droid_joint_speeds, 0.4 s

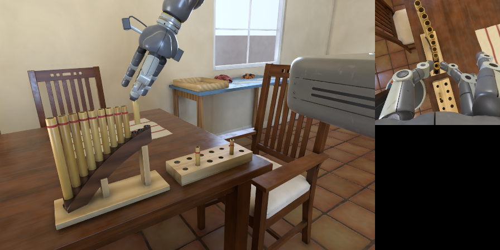R joints 21 42 62 119 -37 25 54, 471 373 299, 4 51 -86, 100 -9 0, 10, tips 0 -19 175, 30 98 176, 0 14 178, -30 98 175. Torso joints 865. Camera -145 426 402, 90 -28 -32, -31 -95 -3

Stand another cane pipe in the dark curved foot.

[-0.10, 0.02, -0.08, -0.01, -0.01, -0.07, 0.05, 1.00, 0.000, 0.000, 0.000, 0.000, 0.000, 0.000, 0.000, 0.000, 0.000, 0.000, 0.000, 0.000, 0.000]
